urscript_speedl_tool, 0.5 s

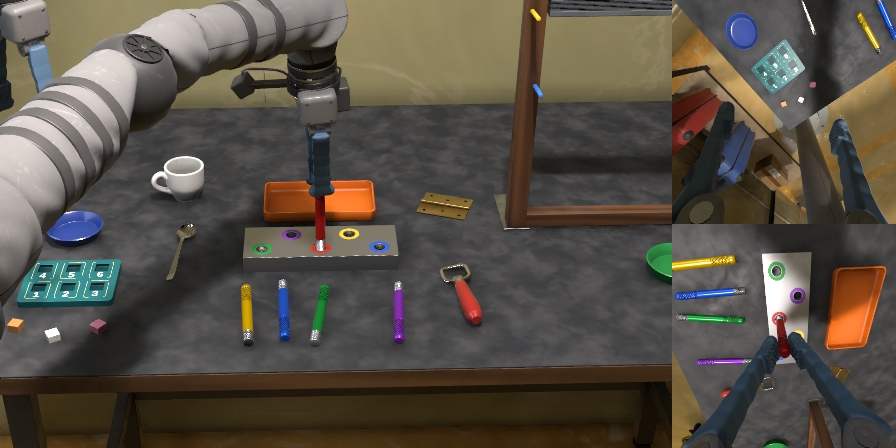R -26 769 1335, 4 100 9, -15 -8 98, 12. L -383 625 1241, 0 100 0, 69 0 -72, 124. Camera 905, 0 53 85, 100 1 0

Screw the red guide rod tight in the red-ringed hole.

speedl(in_tool([0.000, -0.001, 0.008, 0.00, 0.00, 0.89]), a=5) # right
rq_move(255) # right
speedl(in_tool([0.000, 0.000, 0.000, 0.00, 0.00, 0.00]), a=5) # left
rq_move(0) # left
